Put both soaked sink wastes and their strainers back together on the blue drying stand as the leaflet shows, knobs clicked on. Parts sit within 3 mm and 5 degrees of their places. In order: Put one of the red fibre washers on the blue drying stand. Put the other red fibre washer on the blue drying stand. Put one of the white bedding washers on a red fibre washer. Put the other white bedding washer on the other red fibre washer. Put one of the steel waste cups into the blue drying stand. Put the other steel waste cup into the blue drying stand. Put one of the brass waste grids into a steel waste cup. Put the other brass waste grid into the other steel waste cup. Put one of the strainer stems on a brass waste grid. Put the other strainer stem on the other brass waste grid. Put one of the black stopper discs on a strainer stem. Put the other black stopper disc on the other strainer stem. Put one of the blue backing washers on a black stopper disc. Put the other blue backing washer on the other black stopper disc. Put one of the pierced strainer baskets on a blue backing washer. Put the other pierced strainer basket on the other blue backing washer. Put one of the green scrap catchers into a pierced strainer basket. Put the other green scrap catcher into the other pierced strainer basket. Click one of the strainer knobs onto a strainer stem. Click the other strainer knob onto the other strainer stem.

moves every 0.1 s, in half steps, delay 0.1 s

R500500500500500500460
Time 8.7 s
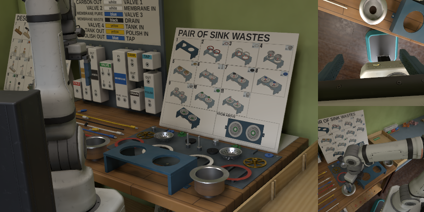C517 R429582585500600499596500473110e439500496

R503504506500502500460
R508512514500504500460
R519526532500508500460
R528542551500512500460
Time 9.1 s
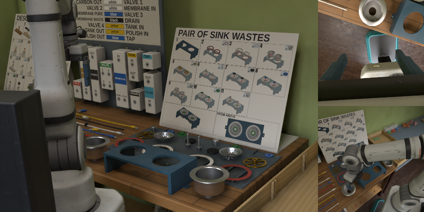C517 R431585588500600499596500471086e439500499

R539556569500516500460
R542564578500518500460
R545568582503518499460
R547568583503520499461
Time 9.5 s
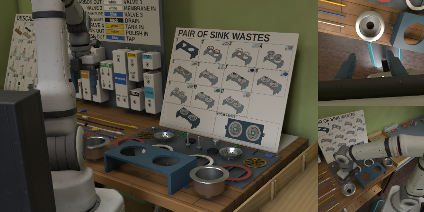C517 R439597603500600499591500459050e439502518

R547568583503520499500
R546568585500520500500
R546568585501518498500
R547568583503520499500
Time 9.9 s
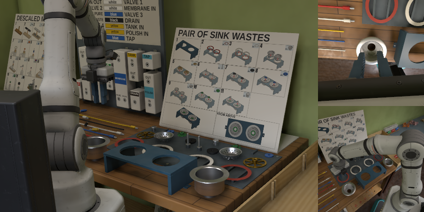C517 R447609618499600499586500449020e441506533

R544572579503520499500
R541578573503520499500
R532586560501516498500
R523588544500510500500
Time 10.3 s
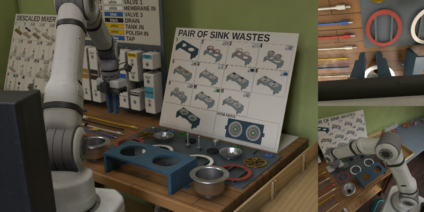C517 R456627634500600500577500436020e446519556

R513580526
R506568513
R502550504503500499500
R500532500
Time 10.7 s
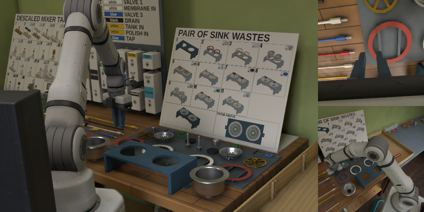C517 R458642638500600500576500435020e448526565

R500516500
hold
R500500500
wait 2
R500504500
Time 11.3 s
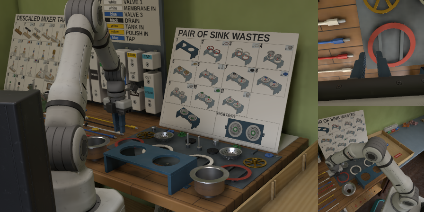C517 R458644638500600500576500435020e448527566

R500510500
R498520499
R497530501
R497536501
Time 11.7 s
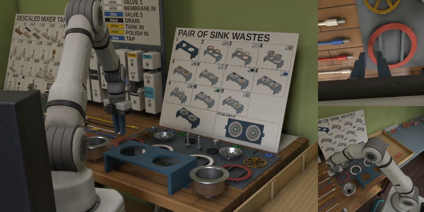C517 R458647638500600500576500435020e449528568

R500532500
R500524500
R498514499
R498508499
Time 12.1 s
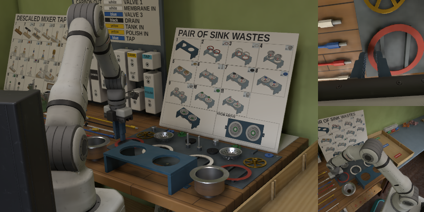C517 R458653638500600500576500435020e449531570

hold
hold
R500500500500500500494
hold
hold
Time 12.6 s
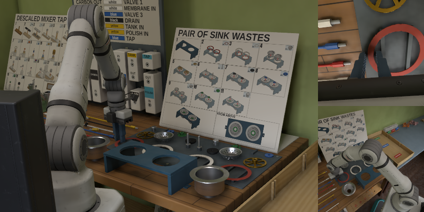C517 R458653638500600500576500435019e449531570

hold
R500498500500500500495
hold
hold
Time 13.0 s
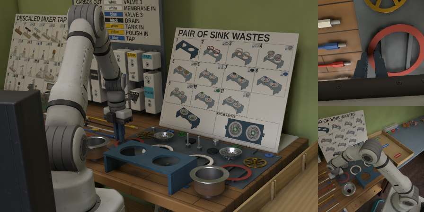C517 R458653638500600500576500435012e449531570

hold
R500500500500500500496
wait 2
R500498500
R501488498
R501472498
R501446498
R500426496
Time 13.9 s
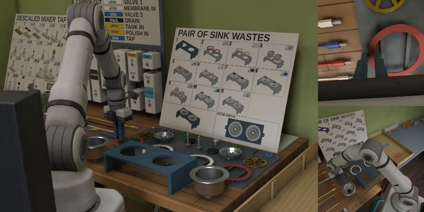C517 R458650638500600500576500435012e449529568

R502412480
R504412461
R509430438
R513452418
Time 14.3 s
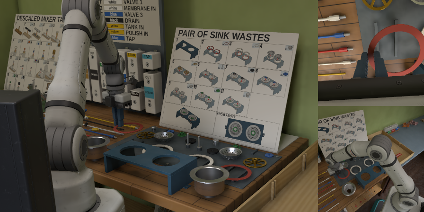C517 R459633633500600501576501435012e448518556

R515476402
R516490393
R516498389
R517500392
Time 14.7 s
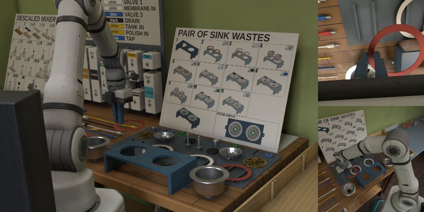C517 R462628613500600501576501435012e448509540

R516500398
R513500410
R511502425
R508504442
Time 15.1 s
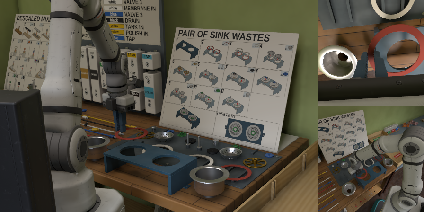C517 R465628595500600501576501435012e447505529

R506506462
R503508479
hold
R501502498
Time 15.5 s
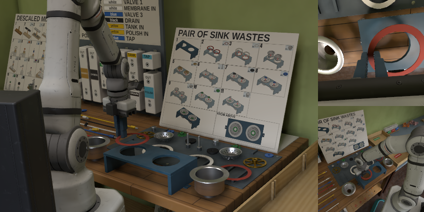C517 R466629586500600500576500435012e447504524

hold
hold
R500506500
R500514500
R499524502
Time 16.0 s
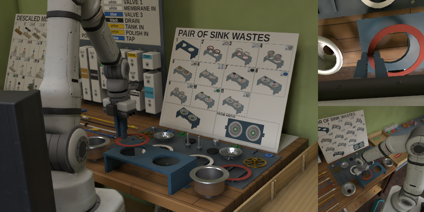C517 R466630586500600500576500435012e447504525

R499530502
R497532501
R498530499
R498522499
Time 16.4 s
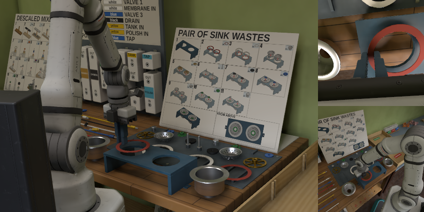C517 R466636586500600500576500435012e449506530

R500512500
R500504500
R500504500500500500510
R500504500498500499508
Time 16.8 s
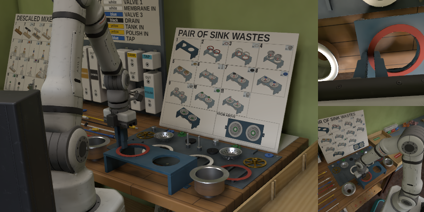C517 R466639586500600500576500435012e449506531

hold
R500504500500500500500
hold
hold
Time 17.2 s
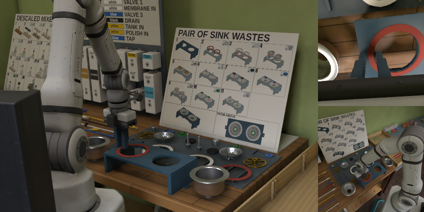C517 R466639586500600500576500435020e449506532

R500490500
R503476499
R518462497
R538460490
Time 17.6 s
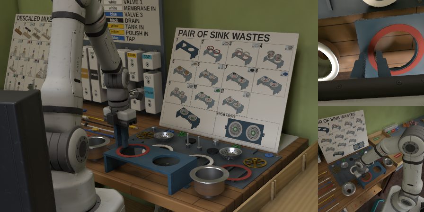C517 R466636586500600500576500435020e449505528

R568474482
R592490473
R609500468
R615500470
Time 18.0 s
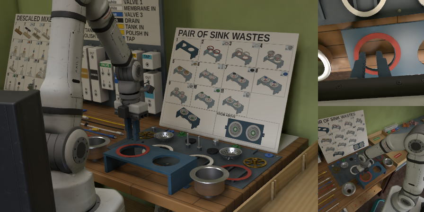C517 R481631582499600500576501435020e454505525

R616500468
R616500468
R616500468
R616500468
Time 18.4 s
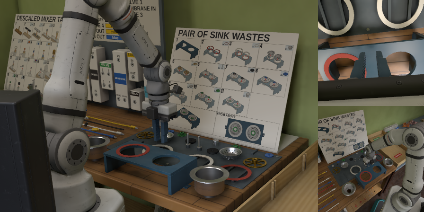C517 R504631576499600501576501435020e463507525

R616500468
R614502467
R609502468
R599502472499500497500
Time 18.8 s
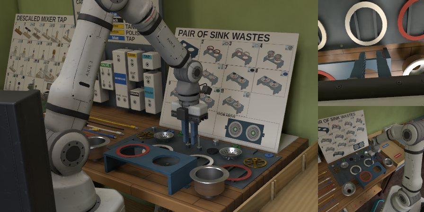C517 R527631570499600501576501435020e475511526

R583504477
R566506483
R542508487
R525508494
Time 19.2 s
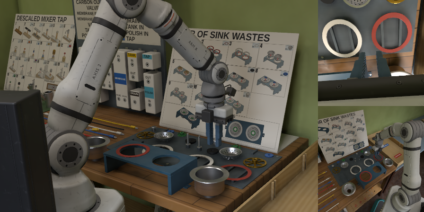C517 R542632566500600500576501435020e482514526

hold
R503502499
hold
hold
R499508502
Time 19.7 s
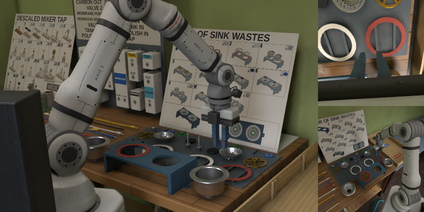C517 R545633565500600500576500435020e484515526

R500520504
R499538506
R499554509
R499562509
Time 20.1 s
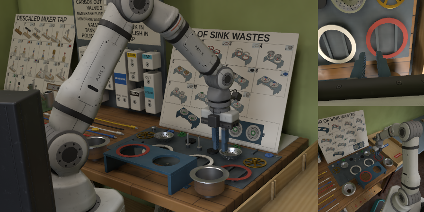C517 R545637566500600500576500435020e486517528

R501562510
R499552509
R499542506
R499528502
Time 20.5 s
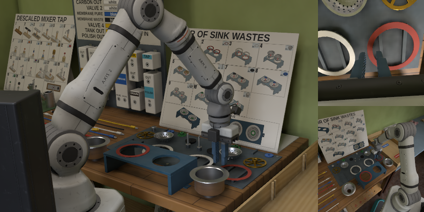C517 R545649567500600500576500435020e492522532

R500518500
hold
R500502500
hold
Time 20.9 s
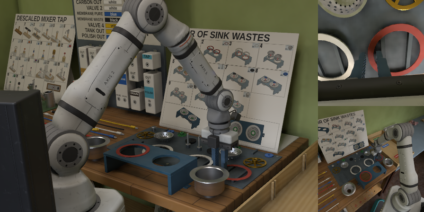C517 R545654568500600500576500435020e494524534

R500500500500500500494
hold
hold
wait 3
R500498500500500500495
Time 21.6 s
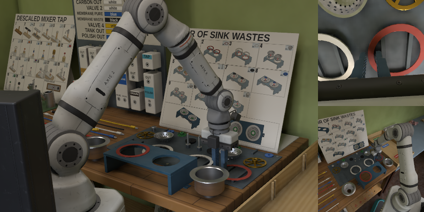C517 R545654568500600500576500435014e494524534

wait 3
R500500500500500500496
hold
hold
R500488500
R500472500
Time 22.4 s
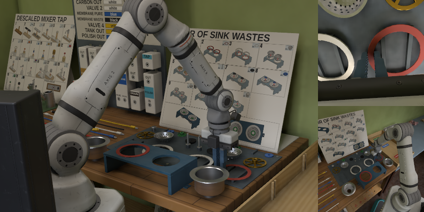C517 R545653568500600500576500435012e494524534

R498446499
R496426500
R482412499
R463412497
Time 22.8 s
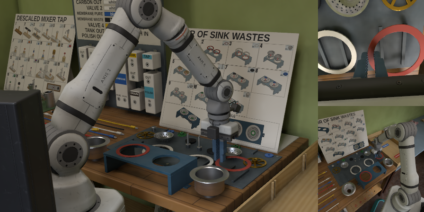C517 R544642568500600500576500435012e486517529

R437430493
R416452493
R402476494
R393490493
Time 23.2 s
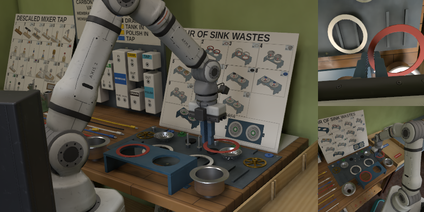C517 R531629567501600500576500435012e472509523

R389498491
R389500491
R398500492
R409500493
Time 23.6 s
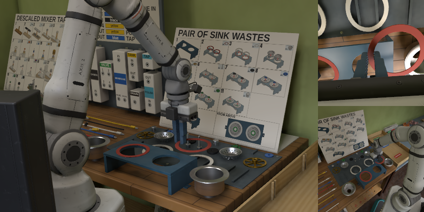C517 R508628565501600500576500435012e459504518

R426502496
R442506496
R463508497
R478508499
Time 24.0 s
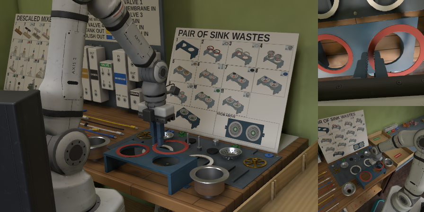C517 R494629564500600500576500435012e453502515

R491504499
hold
hold
R500506500
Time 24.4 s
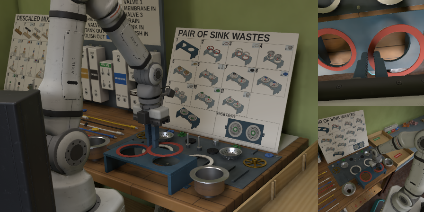C517 R492630563500600500576500435012e453502515

R501514503
R501524503
R501530503
R501532503
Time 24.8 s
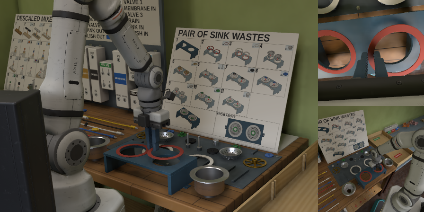C517 R493634564500600500576500435012e455503518

R501528503
R499520502
R500512500
R500506500
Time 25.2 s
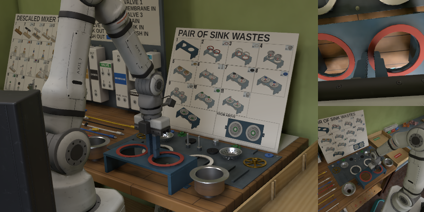C517 R493638564500600500576500435012e458504521

R500502500500500500510
R500502500500500500508
hold
hold
